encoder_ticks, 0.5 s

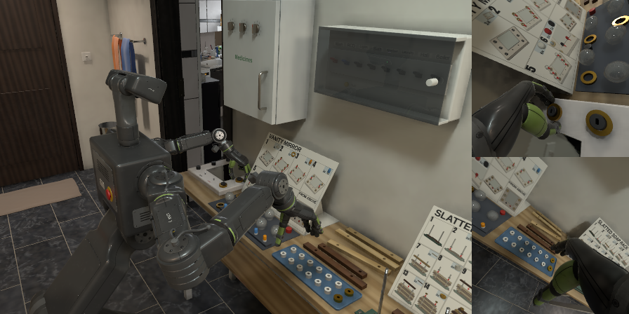R joints 92 112 -76 128 -92 68 -162, 322 -442 207, -1 0 -100, 100 -1 -1, 96, tips 15 -12 123, 21 106 124, 4 106 125, -13 107 122, -28 104 102. L joints 56 38 -45 71 77 -69 -34, 596 238 44, 0 1 -100, -63 78 1, 43, tips 15 -18 124, 24 -75 126, 6 -75 125, -10 -40 63, -22 -40 56. Torso joints 356. Base. Camera -329 -1118 831, 51 77 -38, 83 -56 0
3096,3319,1184,3502,1006,2825,210,96,15,-12,123,21,106,124,4,106,125,-13,107,122,-28,104,102,2681,2484,1539,2851,2927,1265,1659,43,15,-18,124,24,-75,126,6,-75,125,-10,-40,63,-22,-40,56,356,0,0,2048

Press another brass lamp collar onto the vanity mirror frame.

3096,3319,1184,3502,1006,2825,210,96,15,-12,123,21,106,124,4,106,125,-13,107,122,-28,104,102,2681,2546,1530,3011,2903,1253,1826,42,15,-19,124,23,-75,126,6,-75,125,-10,-40,66,-22,-40,59,356,0,0,2048
